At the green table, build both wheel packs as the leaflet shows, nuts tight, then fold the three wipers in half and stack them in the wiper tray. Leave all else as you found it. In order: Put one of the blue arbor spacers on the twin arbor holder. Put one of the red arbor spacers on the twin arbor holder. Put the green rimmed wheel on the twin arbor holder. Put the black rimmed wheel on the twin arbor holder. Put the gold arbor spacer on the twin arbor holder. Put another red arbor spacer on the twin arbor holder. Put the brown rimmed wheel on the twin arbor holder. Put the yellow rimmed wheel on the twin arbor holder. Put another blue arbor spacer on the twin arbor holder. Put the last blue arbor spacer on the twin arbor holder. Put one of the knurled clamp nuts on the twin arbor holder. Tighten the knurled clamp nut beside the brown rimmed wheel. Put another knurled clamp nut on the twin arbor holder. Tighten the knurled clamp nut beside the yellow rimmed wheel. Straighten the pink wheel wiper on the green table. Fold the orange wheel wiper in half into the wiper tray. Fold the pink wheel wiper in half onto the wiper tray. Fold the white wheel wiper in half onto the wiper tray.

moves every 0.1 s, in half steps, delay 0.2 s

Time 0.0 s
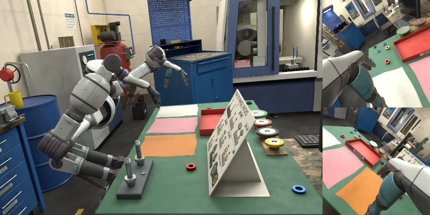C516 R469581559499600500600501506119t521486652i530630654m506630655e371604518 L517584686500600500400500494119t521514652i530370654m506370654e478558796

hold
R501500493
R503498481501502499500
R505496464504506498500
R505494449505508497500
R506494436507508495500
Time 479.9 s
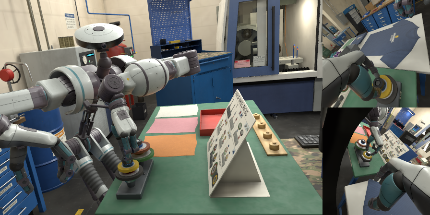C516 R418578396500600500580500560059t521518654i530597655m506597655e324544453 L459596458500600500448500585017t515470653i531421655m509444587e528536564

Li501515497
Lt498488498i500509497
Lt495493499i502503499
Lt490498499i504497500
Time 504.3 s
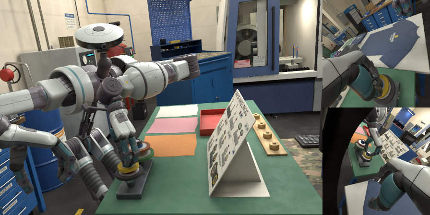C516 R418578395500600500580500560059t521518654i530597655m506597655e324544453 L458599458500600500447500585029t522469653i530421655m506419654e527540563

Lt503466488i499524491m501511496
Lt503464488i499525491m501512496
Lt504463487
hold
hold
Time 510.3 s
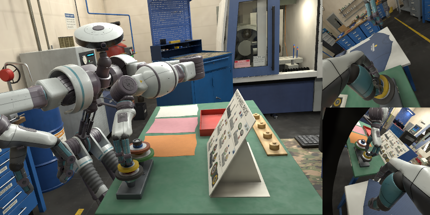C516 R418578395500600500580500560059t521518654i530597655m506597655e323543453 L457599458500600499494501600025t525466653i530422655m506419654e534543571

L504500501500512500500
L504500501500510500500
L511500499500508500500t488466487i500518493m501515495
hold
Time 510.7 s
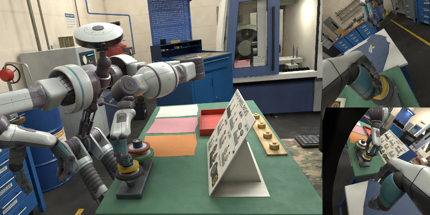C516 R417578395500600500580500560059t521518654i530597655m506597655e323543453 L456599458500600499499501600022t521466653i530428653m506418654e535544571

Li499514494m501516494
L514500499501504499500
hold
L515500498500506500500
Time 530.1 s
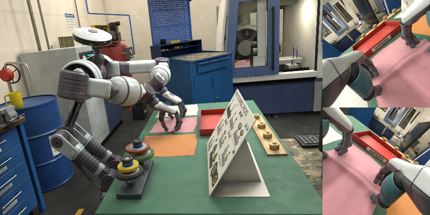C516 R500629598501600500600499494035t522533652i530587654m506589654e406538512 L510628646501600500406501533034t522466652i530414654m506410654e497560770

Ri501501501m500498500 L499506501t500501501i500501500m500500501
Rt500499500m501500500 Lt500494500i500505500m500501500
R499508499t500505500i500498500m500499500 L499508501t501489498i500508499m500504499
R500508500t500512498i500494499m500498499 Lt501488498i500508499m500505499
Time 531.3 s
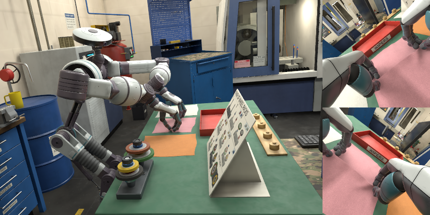C516 R500629598500600500600500494002t523554647i530575652m506578652e406538512 L510628646501600500406501533008t523450649i530426652m506417653e497560770

Rt499494503 Lt499507503i500496502m500502501
R499508499t499495502i500502501 Lt500506502
Rt500495502i500503502m500501501 Lt500505502i500497501
Rt499491502i500504502m500502501 L499508501t500507502i500497501
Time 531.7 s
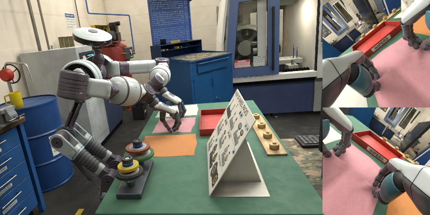C516 R500629598501600500600499494008t522548651i529574653m506578653e406538512 L510628646501600500406502533012t522454651i530425653m506418653e497561770

R499508499t499489502i500506502 Lt499509502i500496501
R499508499t499489502m500503501
R500506500t499489502i501508502 L499508501t499510502
Ri501506502m500500501 Lt499506501i500500501
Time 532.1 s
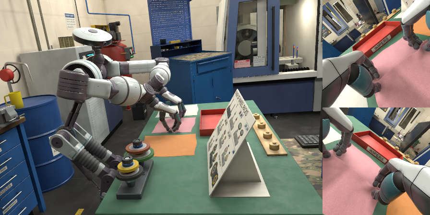C516 R500629598501600500600499494013t522543652i529575653m506579654e406538512 L510628646501600500406501533017t522457652i530421654m506418654e497560770

Lt500504501i500499500m500499500
Rt500493502 Lt500498500i500502500m500501500
Ri500505501 L499508501t501493498i500505498m500503499
Rt500497501i500501501m500498500 Lt501487496i500510497m500505498
R500506497t501502500i500498500 Lt502481493i500514495m500508497
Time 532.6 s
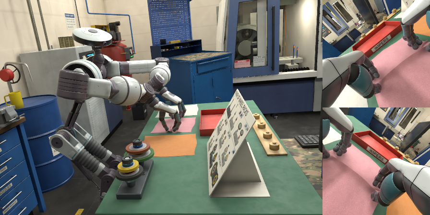C516 R500629598500600500600500494020t521538653i530577654m506579655e406538512 L510628646501600499406501533019t521459652i530420655m506418654e497560770

Rt501510497i500493498m500496498 Lt502482494i500512496m500508498
Rt502517495i499489496m500494497
Rt501513496i499490497m500496498 Lt501492497m500505499
Rt500505499i500495499m500498500 L499506501t501495498i499506498
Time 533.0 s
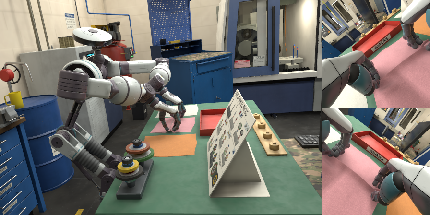C516 R500629598500600500600500494016t522541653i530577655m506577654e406538512 L510628646501600500406501533000t523444648i530431651m506422652e497561770

Rt500502500 Lt501499500i500503500m500503500
R500506500t500501500i500499500m500499500 L499508501t500502501i500501500m500502500
R500506500t500499501m500499500 Lt500505502i500500501m500501501
Rt500497501i500500501 Lt500506503i500498501
Rt500500501i500499500 L499506501t500502501i500499500
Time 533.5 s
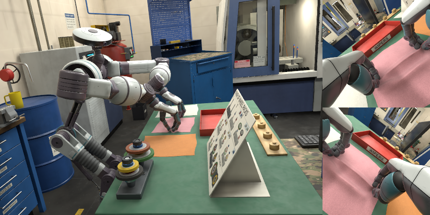C516 R500629598500600500600500494003t522549651i530571653m506574653e406538512 L510628646501600500406501533000t522445649i530430652m506423653e497561770

Rt501511497i500492498m500496499 Lt501490497i500506498m501505499
Rt503523491i499485494m500491497 L499508501t503478490i499514494m501510497
Rt503527487i499482492m501489496 Lt503477489i499515494m501511496
Rt504527487i499482492 Li500515494
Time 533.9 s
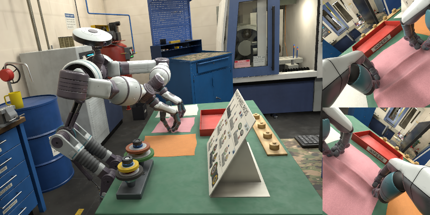C516 R500629598500600500600500494002t522549651i530569653m506573653e406538512 L510628646501600500406501533000t522446650i530432652m506424653e497561770

Rt504527488 Lt504480491
Lt505480491
Rt504528488i501481493m500492497 L499508499t504480491i499517494m500503500
Li498517493
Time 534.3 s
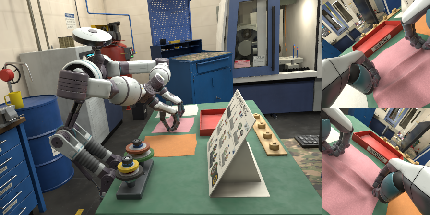C516 R500629598500600500600500494000t521549651i528569653m507569653e406538512 L510628646501600500406501533000t521442649i531432652m507432650e497561771

Ri500480492 Lt504479490i498517493m500504499
Rt504529487m500491496 L500508497i499518493
R501508499 Lt505478490m500504499
Ri501480491
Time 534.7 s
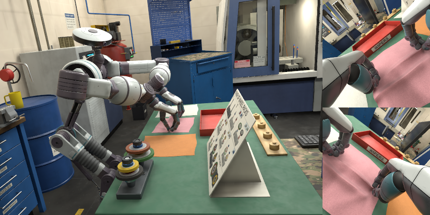C516 R500629598500600500600500494000t521549651i528568653m506568653e406538512 L510628646501600499406501533000t520442649i530432653m507434651e497561771

Li497518492
Lt504477489i497519492m500504498
L499508499
hold
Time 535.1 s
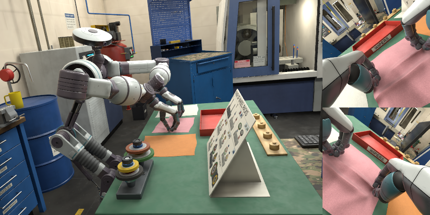C516 R500629598500600500600500494000t520550651i528568653m506568653e406538512 L510628646501600499406501533000t520442650i530432653m506435651e497561771

Lm500504498
Lt505476488
R503504497 L499506499
R503500497 L499502499
R503496497 L500496497i498520491
R500490497 L500492497
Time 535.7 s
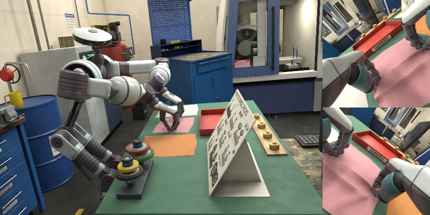C516 R500629598500600500600500494000t521549651i528568653m506568653e406538512 L510628646501600500406501533000t520442650i531432654m506435651e497561771

R500484500i501479491 L500486500
R500480500 L499482501
R500480500t505529487 L500478500
R500486500 L500486500
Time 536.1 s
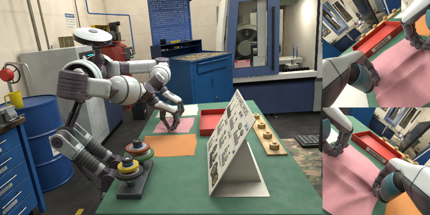C516 R500627598500600500600500494000t521550651i530568653m506567653e405538512 L510626646501600500406501533000t520442650i528432654m506435651e497560770

Ri496482492 L501494499
Rt505528487m501491496
Lt506477488
Lt504483491i502516493m500502499
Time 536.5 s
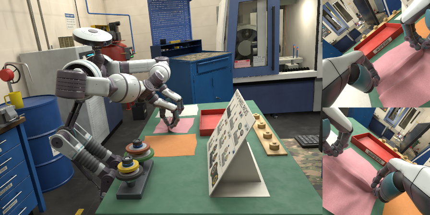C516 R500624598500600500600500494000t520551651i534565653m506568653e404537511 L510623646501600500406501533000t520442650i528432654m506435651e497558771

Rt505529487m500491496 Lt503490495i502511496m500499501
Lt502497498i501506498m499497502
R500500500t504524490i495486494m500493497 L500498500t501501499i500502499m499494502
Rt504520492i495488495m500494497 L500494500t500516502i501488502m499486503
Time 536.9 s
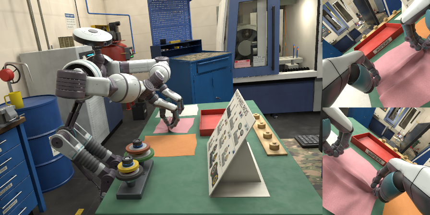C516 R500624598500600500600500494000t521551651i534565653m507568653e405537511 L510623646501600500406500533000t521442649i531433654m506435652e497558771

Rt504517494i496489496m500494498 L497490500t500534503i502474502m500473502
Rt504515495i498489496m500495498 L493488499t500538503i499473502m501472501
Rt504514495i499490496 L489486498i498479500
Rt504513495m501495498 L481488497500496500500t500511500
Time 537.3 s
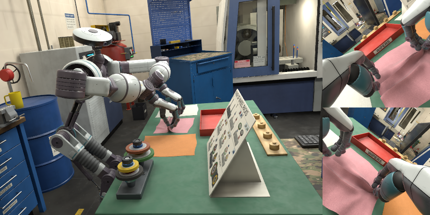C516 R500624598500600500600500494000t519551651i530567654m506568653e405537511 L510622646501600500406501533020t521459652i532420656m505419655e497558771

Rt504513496m501496499 L477490496i499496499
Rt504512496 L476494494500496500500
Ri499491496 L479496497t501500500
Ri499491497 L483500495500498500500m500501500
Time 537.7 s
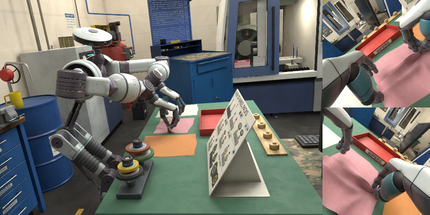C516 R500624598500600500600500494000t519551652i530567654m506568654e405537511 L506620645501600500405501532064t520485653i530400655m506400655e497557769

Rt504511496 L489500498500498500500i500501500e502494491
Lt500499501
hold
Lt500499500
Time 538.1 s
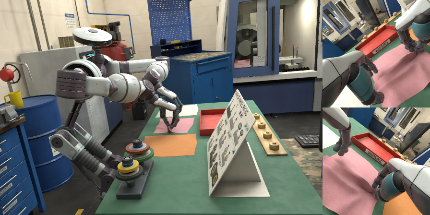C516 R500624598500600500600500494000t519550652i530567654m506568654e405537511 L503619645501600500405501530064t521485653i530400655m506400655e498557767

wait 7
R500502500
R500506500 L500504500
R500508500 L500510500
R500510500 L500518500
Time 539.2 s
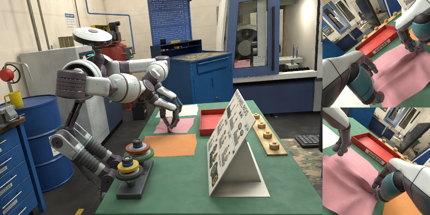C516 R500624598500600500600500494000t518550652i530566654m506568654e405537511 L503619645501600500405501530062t521483653i530401655m506401655e498557767

R500510500 L500522500
R500510500 L500524500
R500508500t504512497 L500520500
R500508500 L500516500
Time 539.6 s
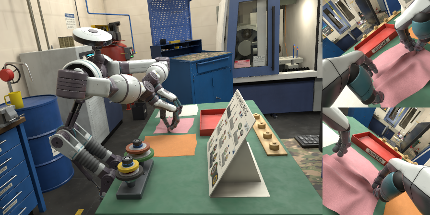C516 R500626598500600500600500494000t518550652i530566654m506568654e405537512 L503622645501600500405501530062t521483653i530401655m506401655e498559767

hold
Rt504512496
Rm500495498
hold
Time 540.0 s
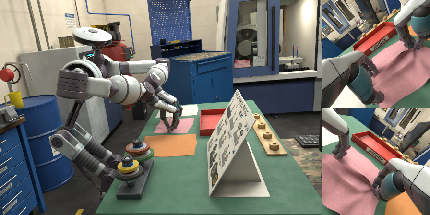C516 R500627598500600500600500494000t519551652i530567655m506568655e406538512 L503626645501600500405501530062t521483653i530401655m506401655e498561767

L500502500
L500506500
R500504500 L500510500
L501512499
Rt504510497i500492497m500496498 L500510500
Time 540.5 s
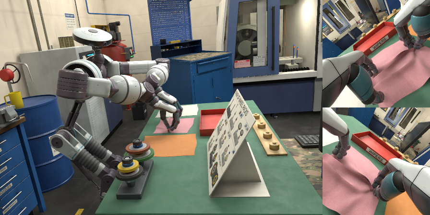C516 R500627598500600500600500494000t519551652i530567655m506568655e406538512 L503626645501600500405501530062t521483653i530401655m506401655e498562767

R500500500t504503499i500498499m500500499 L500508500
Rt503494501i500505500m500505500 L500506500
Rt503490501i500508500m500507500 L500508500
Rt502490501i500508500 L500506500
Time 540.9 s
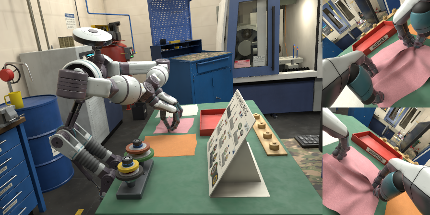C516 R500627598500600500600500494000t519550652i530568655m506569655e406538512 L503628644501600499405501530063t521484653i530401655m506401655e497563767

Rt500494500i500504500
Rt500498500
Lm501500500
Rt500498500i500502500m500502500 Lt501499501
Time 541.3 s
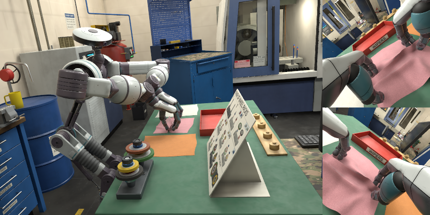C516 R500627598500600500600500494015t522540653i530576655m505576655e406538512 L503628644501600500405501530063t521484653i530401655m506401655e498563767

R501502499
R501504499
R500506500 L500504500
R500506500t500497500i500503500m500503500 Lt500503500i500497500m500497500
L497506500m499496500
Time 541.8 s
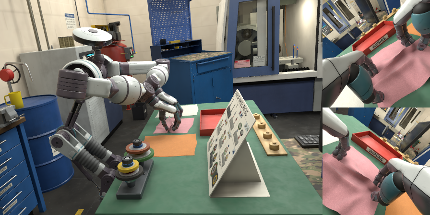C516 R500628598500600500600500494019t522538653i530578655m505577655e406538512 L503628644500600500405501530062t521483654i530401655m506401655e498563767

R500504500 Lt500504500
R500504500t500496500i500504500m500504500 L496504502t501508500i500496500m499493500
R500506500t500497500i500503500m500503500 Lt501507500i500498500m500496500
Rt500493500i500506500m501507500 L496506502t501511499i500496499m500493499
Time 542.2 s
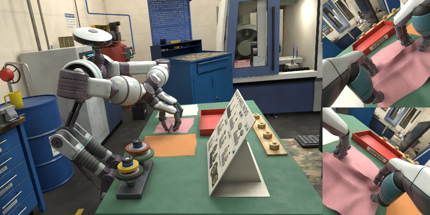C516 R500629598500600500600500494024t521536653i530580655m505580655e406538512 L503628644501600500405501530065t521483654i530398655m506398654e498563767

Rt500494501i500504500m501504500 Lt500508499i500498499m500496499
Rt500490501i500507500m500507500 Lt500512499i500495500m500493500
L497504500t500508500i500498501m500497501
R500504500t501487501i499508500m500508500 L494504500t500511500i500496501m501495501
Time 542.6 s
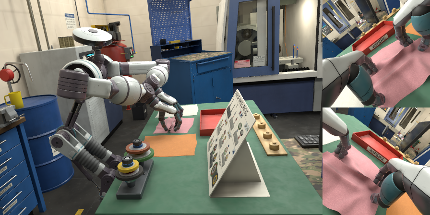C516 R500629598500600500600500494031t521534653i530585654m506585654e406538512 L502628645501600500405501530077t522490653i530394654m505391653e497563767

Ri499505501m500505501 Lt500504500i500498500
Rt501486501i500505501m500507501 L497506500i500495499m501493500
Rt501488500i500501500 L497506500t500501500i500495499m501492500
Rt500486500i501505500m500508500 Lt500505500i500493500m500488500
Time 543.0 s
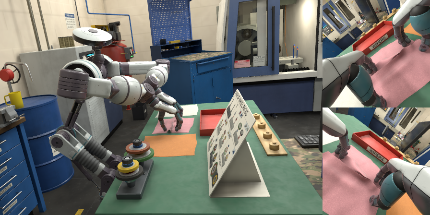C516 R500629598500600500600500494046t521526653i529592655m506592654e407538512 L501628645501600499404501529091t522500653i530389655m506388654e497563767

Rt500491500i501503500m500505500 L499504499t500503500i500498500m500493500
Rt500491500i501506500m500508500 L497506500500500500500t500506500i500497500m500491500
Ri500507500 Lm500494501
Rt500491500i500510500m500509500 L497504500t500509499i500494500m500491500
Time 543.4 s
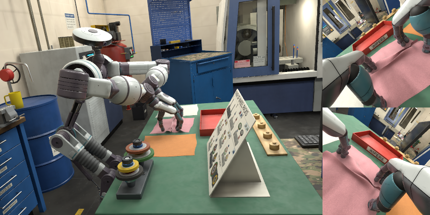C516 R500629598500600500600500494061t522515653i530595655m506598654e406538512 L501628645501600500404501529099t521501653i530383655m506380654e497563767

Rt500494500i500508500 Lt500508499i499497500m500496500
Rt500492499i500510499m500509500 L497506500t500509499i499496500m500493500
R501506499t500493499i500508499m500508500 Lt501510498i500496501m500491500
Ri500503500 Lt501511496i500494499m500488499
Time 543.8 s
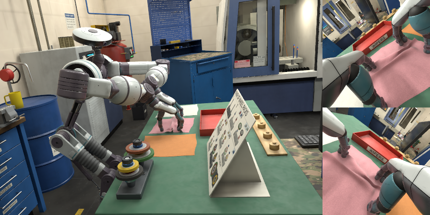C516 R500629598500600500600500494076t522509653i530605655m506606654e406538512 L500628645502600499404502529111t521508653i530378655m506374654e497564767

R501504499t500503501i500496501m500501501 L500504500500500500500t501506497i500495499
Rt500512501i499491501m500497501 L503504500t500499500m499494499
Rt500517500i499489500m500495500 Lt499496502m499498500
Rt500517500i500490500m500495500 Lm499501500
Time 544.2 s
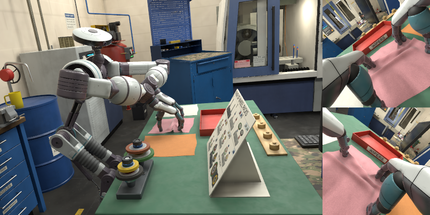C516 R500629598500600500600500494083t522505653i530608655m506608654e406538512 L500628645502600499404502529119t522518650i530371654m506363654e497564767

Ri500492500m500495500 Lt499496501m500502500
Rt500507500m500495500 Lt499497501m500504501
Lm500505501
Ri500496499m500497500 Lt500497501m500505501
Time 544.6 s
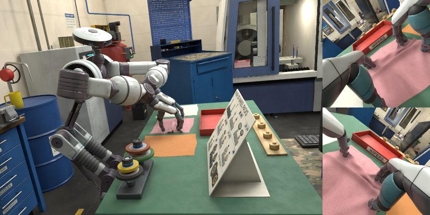C516 R500629598500600500600500494062t521518653i530599655m506602654e406538512 L500628645502600500404502529119t522515651i530370653m506364653e497564767

Ri500495499m500497500 Lm500506501
Lm500506501
Ri500498500m500498500 Lm500506501
Rm500498500
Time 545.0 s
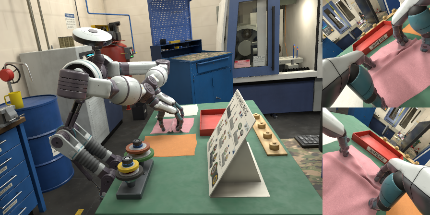C516 R500629598500600500600500494057t521519653i530595654m506598654e406538512 L500628645502600499404502529119t522514652i530370653m506367654e497564767

Lm500505501
Rt500502500 L499504499m500505501
hold
R501498499 L499498499
R501490499t500501500i500500501 L500490500t500499500
R500476500t500501500 L500476500m500504500
R499462499t500501500 L500462500t500495501i500504501m500501499
R498454496t500505500i500496500m500496501 L498454496t500492501i500508501m500502499e504470498
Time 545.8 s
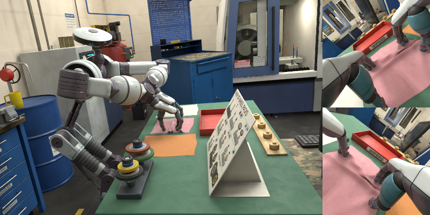C516 R500628598500600500600500494055t521520653i530594654m506596654e406537512 L500627645502600500404502529119t521512652i530370653m506372655e498563767

R498454490i500494500m500493501 L500456492t500490501i500510501m500505500e505470491
R497464479t500505500i500494500 L499462480t500490500i500510500m500508500e507476480
R497474468t500504500i500495500m500495500 L498472469t500490500i500510500m500510500e509484468
R495484458t500504500m500495500 L499484456t500490500i500510500m500510500e511490454
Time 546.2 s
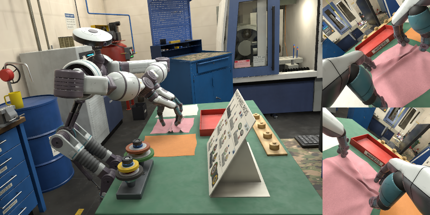C516 R500619597500600500600500494048t521524653i529591655m506593655e402537511 L500619644502600499404502529106t522504653i530379655m506376654e498558766

R493492448500498500500t500504500 L500492449t500489500i500510500m500510500e513496450
R492498442t500503499i500497499m500498499 L497496444t500489500i500510500m500511500e512500444
R491500441t500502500i501500500 L498498442t500489500i500510500m500511500e511500443
R491498441 L498498442t500490500i500511500m500511500e508500437
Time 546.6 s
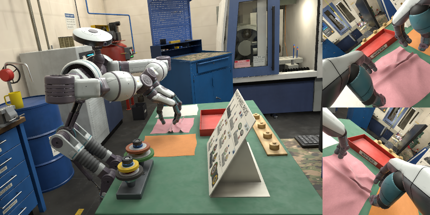C516 R499615589500600500600500495037t522528653i529586655m506586655e392542509 L500615636501600499404502529080t522491653i530392655m506389654e500556758

R492500442i500501500 L497500444t500491500i500511500m500510500e506502442
R492500442500498500500 L497500444t500492500i500511500m500511500e505502443
R492500442 L498500442t500492500i500505500m500511500e504502442
R491498441 L498498442t500498500i500505500m500505500e502500443
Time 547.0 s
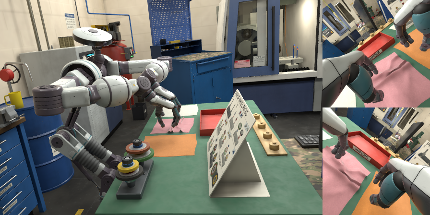C516 R497615577500600500600500495035t522530653i530586655m506585654e379551507 L500614624501600500404501529053t522478653i529406655m506403654e502556745

R492498440 L498498442t500497500m500504500e501498445
R492500442 L500500443500500500500t500499500m500501500
R492500442 L500500443t500495499i500504499m500503499
R492498442499498499500 L497500444t500498500i501500500m500501500
